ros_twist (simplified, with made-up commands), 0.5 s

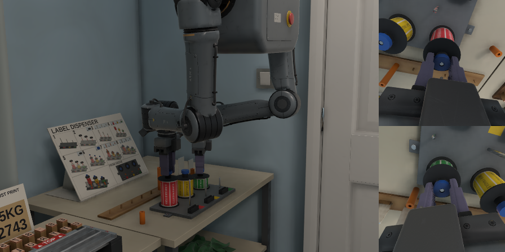R 312 -217 865, 0 0 -100, -39 92 0, 29. L 312 3 916, 0 0 -100, -6 100 0, 29. Base. Camera -547 1247 1347, 52 -84 -18, -85 -52 -2

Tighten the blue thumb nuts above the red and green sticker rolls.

right_twist: {linear: {x: -0.001, y: 0.000, z: 0.000}, angular: {x: 0.00, y: 0.00, z: -0.01}}
right_gripper: {position: 0.041}
left_twist: {linear: {x: 0.000, y: 0.000, z: 0.000}, angular: {x: -0.01, y: 0.01, z: 0.00}}
left_gripper: {position: 0.041}
cmd_vel: {linear: {x: 0.000, y: 0.000}, angular: {z: 0.000}}
